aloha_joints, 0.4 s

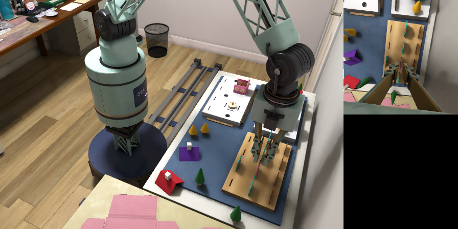R joints 23 41 93 0 47 -112, 790 -331 914, 0 0 -100, 100 -2 0, 16. Torso joints 51. Camera 808 -1013 1629, -33 68 -66, 90 44 0
[0.410, 0.710, 1.619, -0.002, 0.815, -1.959, 0.09, 0.051]

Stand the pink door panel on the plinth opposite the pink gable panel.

[0.410, 0.731, 1.629, -0.002, 0.787, -1.959, 0.00, 0.051]
